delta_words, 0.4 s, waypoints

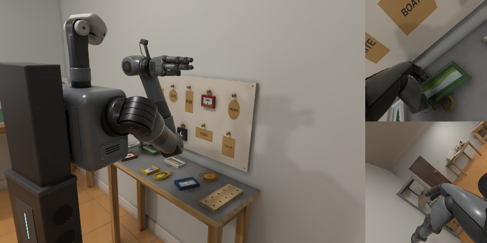R 16 26 859, 100 0 8, 8 0 -100, 96, tips 17 -10 123, 29 104 124, 6 104 124, -13 40 66. L -216 569 1460, -2 100 1, -70 -1 -71, 54, tips 16 -11 124, 27 -81 125, 6 -82 124, -13 -40 62. Base. Camera 596, 1 26 96, 100 -2 0

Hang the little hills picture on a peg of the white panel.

R right 0 ccw 1t500500500i500500500m500499500r500500500 L left 5 up 46 near 6 tipaway 4 cw 5 tipleft 1 close 14t502476497i499512498m500512497r500500496 B500500500
